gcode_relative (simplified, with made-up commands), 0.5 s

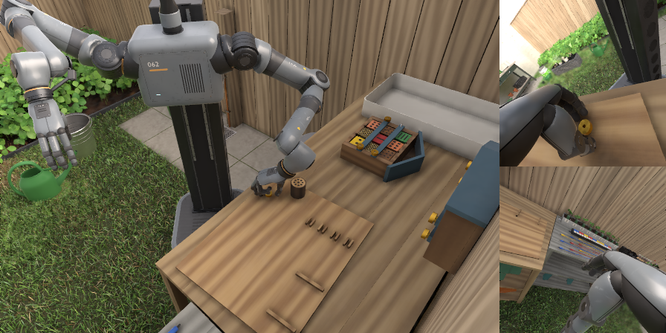R 451 -260 353, 0 1 -100, 94 34 1, 96, tips 17 -13 122, 29 106 123, 6 107 125, -18 107 121. L 350 281 27, -1 0 -100, 22 97 0, 39, tips 17 -19 123, 26 -75 124, 6 -75 124, -13 -40 67. Base. Camera 1196 233 946, -73 -1 -68, 3 100 -5

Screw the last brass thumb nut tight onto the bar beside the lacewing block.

T2 G91 G1 X0.0 Y0.0 Z0.0 A0.0 B0.0 C0.0 S28.5
T2 M100 (thumb) 0.0 -5.5 0.0
T2 M100 (index) 0.0 6.5 0.0
T2 M100 (middle) 0.0 7.6 0.2
